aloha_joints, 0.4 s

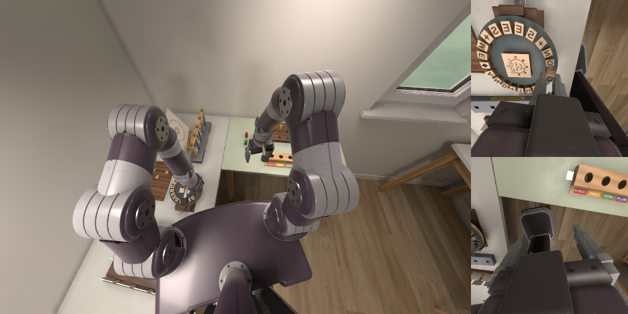R joints 4 3 42 109 0 27 -4, 358 -209 1008, 0 0 -100, 0 -100 0, 94. L joints -18 22 41 118 8 0 -19, 299 112 907, 0 0 -100, -48 -88 0, 16. Torso joints 788. Base. Camera 8 -16 1648, 50 -12 -86, -23 -97 0
[-0.313, 0.378, 0.709, 2.056, 0.140, -0.004, -0.323, 0.17, 0.065, 0.050, 0.728, 1.895, 0.000, 0.469, -0.065, 1.00, 0.788, 0.000, 0.000, 0.000]

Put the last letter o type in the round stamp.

[-0.311, 0.356, 0.747, 2.028, 0.119, 0.008, -0.305, 0.00, 0.065, 0.064, 0.685, 1.921, 0.000, 0.473, -0.065, 1.00, 0.783, 0.000, 0.000, -0.001]
